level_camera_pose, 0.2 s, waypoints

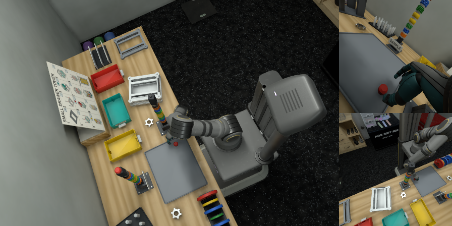R -204 1463 427, 11 98 -17, -84 0 -55, 31, tips 12 9 104, 13 70 105, 6 36 62. Base. Camera 2268, -15 92 37, 99 16 0
R449866357511598483416500445031t500500500i500500500m500500500 B500500500

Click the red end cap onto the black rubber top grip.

R450871357512598483417500444032i500501499
